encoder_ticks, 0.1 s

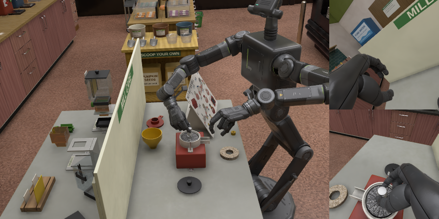R joints 71 12 -80 61 114 -63 -23, 465 76 175, -49 19 -85, 35 94 0, 9, tips 16 30 124, 15 62 125, 7 45 63, -10 43 56, -22 41 51. L joints 27 100 -31 124 43 -27 59, 464 395 360, 50 -4 -87, -86 8 -50, 35, tips 16 -22 124, 23 -72 125, 7 -72 125, -10 -40 66, -22 -39 59. Torso joints 385. Base. Camera 971 1421 1133, -24 -83 -50, -95 31 -7
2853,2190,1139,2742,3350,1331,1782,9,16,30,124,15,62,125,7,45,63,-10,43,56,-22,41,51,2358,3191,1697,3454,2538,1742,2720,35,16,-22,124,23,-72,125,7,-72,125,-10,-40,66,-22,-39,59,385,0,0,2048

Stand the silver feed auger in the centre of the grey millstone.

2853,2192,1139,2744,3349,1333,1785,0,17,44,120,17,50,121,7,45,63,-11,43,56,-21,41,51,2358,3191,1697,3454,2538,1741,2720,35,15,-22,124,23,-72,125,7,-72,125,-10,-40,65,-21,-39,59,385,0,0,2048
